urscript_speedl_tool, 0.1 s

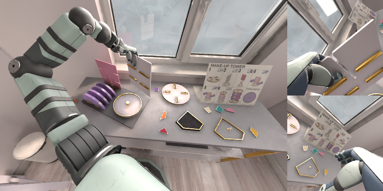R 438 229 122, 1 100 0, 56 0 83, 81, tips 13 -10 103, 18 89 104, 3 90 105, -11 90 102. L -46 288 458, 21 97 -10, -67 7 -73, 1, tips 13 -38 103, 19 -50 105, 3 -53 106, -10 -54 102. Base. Head 34 50. Camera 622, 1 77 64, 100 -1 0

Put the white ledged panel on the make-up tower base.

speedl(in_tool([-0.034, 0.024, 0.017, 0.02, 0.03, 0.00]), a=5) # right
rq_move(0) # right
set_thumb([0.000, 0.000, 0.000]) # right
set_index([0.000, 0.000, 0.000]) # right
set_middle([0.000, 0.000, 0.000]) # right
set_ring([0.000, 0.000, 0.000]) # right
speedl(in_tool([0.028, -0.027, 0.007, -0.02, -0.03, 0.00]), a=5) # left
rq_move(255) # left
set_thumb([0.000, 0.000, 0.000]) # left
set_index([0.000, 0.000, 0.000]) # left
set_middle([0.000, 0.000, 0.000]) # left
set_ring([0.000, 0.000, 0.000]) # left
set_base([0.114, -0.154, -0.43])
set_head([0.00, 0.00])
